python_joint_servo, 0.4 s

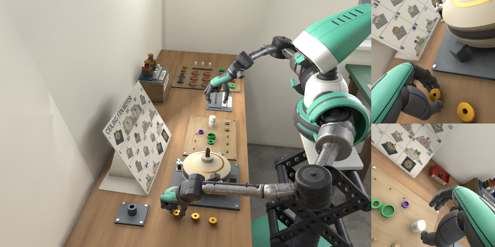R joints 99 75 -85 136 62 -76 63, 442 -209 151, 0 1 -100, 100 1 0, 51, tips 15 14 124, 23 80 125, 6 80 125, -10 40 66, -22 39 60. L joints 73 70 -76 81 110 -51 -47, 552 370 9, 0 0 -100, -70 72 0, 21, tips 15 -28 124, 24 -64 125, 6 -64 125, -10 -40 65, -21 -39 59. Torso joints 231. Base. Camera 456 1283 926, 7 -85 -52, -99 -10 3
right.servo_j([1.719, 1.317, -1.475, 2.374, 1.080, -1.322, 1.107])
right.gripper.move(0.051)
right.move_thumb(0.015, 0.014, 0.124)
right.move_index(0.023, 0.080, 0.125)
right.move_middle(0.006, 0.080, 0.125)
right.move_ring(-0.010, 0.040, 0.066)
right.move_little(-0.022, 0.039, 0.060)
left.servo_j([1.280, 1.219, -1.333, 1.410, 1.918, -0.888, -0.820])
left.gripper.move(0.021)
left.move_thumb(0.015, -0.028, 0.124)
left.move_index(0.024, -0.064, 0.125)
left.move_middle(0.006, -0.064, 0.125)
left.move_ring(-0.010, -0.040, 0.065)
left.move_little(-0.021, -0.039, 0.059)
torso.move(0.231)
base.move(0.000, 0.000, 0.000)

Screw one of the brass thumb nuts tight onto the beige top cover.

right.servo_j([1.720, 1.319, -1.475, 2.375, 1.080, -1.322, 1.106])
right.move_middle(0.006, 0.079, 0.125)
right.move_little(-0.022, 0.039, 0.059)
left.servo_j([1.307, 1.237, -1.318, 1.438, 1.900, -0.919, -0.778])
left.gripper.move(0.005)
left.move_thumb(0.017, -0.041, 0.120)
left.move_index(0.023, -0.056, 0.124)
left.move_middle(0.006, -0.058, 0.123)
left.move_ring(-0.010, -0.040, 0.061)
left.move_little(-0.021, -0.040, 0.055)
